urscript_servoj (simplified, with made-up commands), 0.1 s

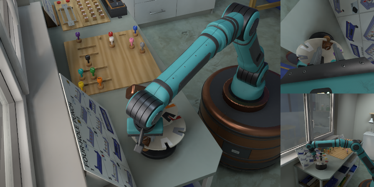R joints -29 32 64 -10 96 139, 836 386 132, -9 -26 -96, 94 -34 0, 37. Camera 1050 970 956, -23 -68 -70, -94 35 -2
servoj([-0.5090, 0.5671, 1.1115, -0.1827, 1.6704, 2.4298])
rq_move(169)

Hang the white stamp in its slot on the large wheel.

servoj([-0.5111, 0.6073, 0.9634, -0.1852, 1.7765, 2.4119])
